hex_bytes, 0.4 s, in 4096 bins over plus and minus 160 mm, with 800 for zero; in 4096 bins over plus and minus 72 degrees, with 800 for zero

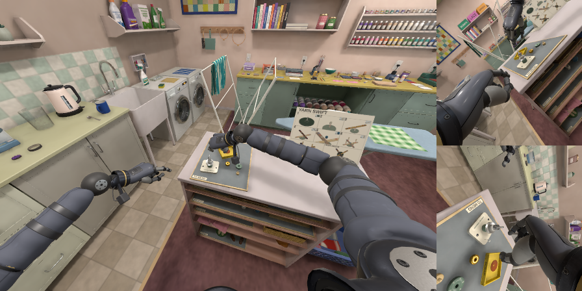R 1 493 544, 7 87 48, -99 -1 15, 30, tips 14 16 125, 15 78 126, 6 44 74, -10 40 66, -21 39 59. L -265 530 393, 22 94 27, -57 35 -74, 0, tips 33 -78 95, 29 -109 121, 6 -40 64, -9 -37 59, -22 -37 54. Base. Head -17 40. Camera 628, 0 64 77, 100 0 0

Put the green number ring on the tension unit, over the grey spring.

88148FA3285E7EC89BAED80080080080080080080080180E800800800800800800800800800800800800FFF800800800800800800800800800800800800800800800800800800800800
